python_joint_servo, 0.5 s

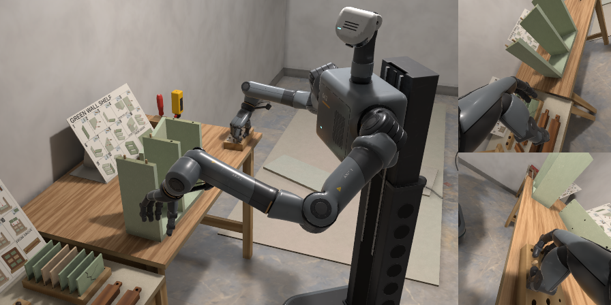R joints -23 45 42 76 85 -83 -81, 251 -660 36, 0 0 -100, 84 54 0, 8, tips 17 29 107, 25 63 109, 6 44 75, -13 40 67. L joints 49 35 -28 82 65 -75 -38, 694 146 235, 18 11 -98, -37 93 3, 70, tips 17 -3 124, 27 -90 125, 6 -90 125, -16 -90 121. Torso joints 681. Base. Camera 764 1305 1092, -20 -85 -48, -97 23 -1
right.servo_j([-0.406, 0.777, 0.731, 1.332, 1.480, -1.454, -1.409])
right.gripper.move(0.008)
right.move_thumb(0.017, 0.029, 0.107)
right.move_index(0.025, 0.063, 0.109)
right.move_middle(0.006, 0.044, 0.075)
right.move_ring(-0.013, 0.040, 0.067)
left.servo_j([0.862, 0.616, -0.481, 1.434, 1.137, -1.316, -0.664])
left.gripper.move(0.070)
left.move_thumb(0.017, -0.003, 0.124)
left.move_index(0.027, -0.090, 0.125)
left.move_middle(0.006, -0.090, 0.125)
left.move_ring(-0.016, -0.090, 0.121)
torso.move(0.681)
base.move(0.000, 0.000, 0.000)

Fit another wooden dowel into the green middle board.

right.gripper.move(0.000)
right.move_thumb(0.017, 0.034, 0.108)
right.move_index(0.025, 0.054, 0.109)
right.move_middle(0.006, 0.044, 0.074)
right.move_ring(-0.013, 0.040, 0.066)
left.move_index(0.028, -0.090, 0.125)
left.move_middle(0.006, -0.091, 0.125)
left.move_ring(-0.017, -0.090, 0.121)
